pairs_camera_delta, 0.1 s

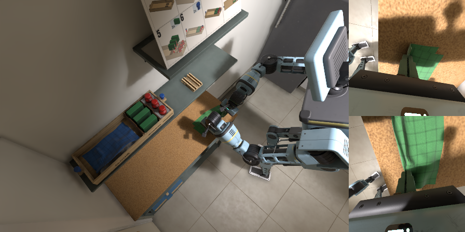R 339 -7 1362, -18 50 85, -70 -67 24, 2. L 216 97 1318, -3 38 93, -70 -67 25, 2. Base. Camera 1978, -4 -44 -90

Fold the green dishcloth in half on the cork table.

R: position x=-6 y=-9 z=-9 rotation rx=+3.0 ry=-2.3 rz=+1.0 grip=-2 | L: position x=-1 y=-6 z=-10 rotation rx=+2.0 ry=-3.0 rz=+0.8 grip=-2 | base forward=+0 left=+0 turn_left=+0.0
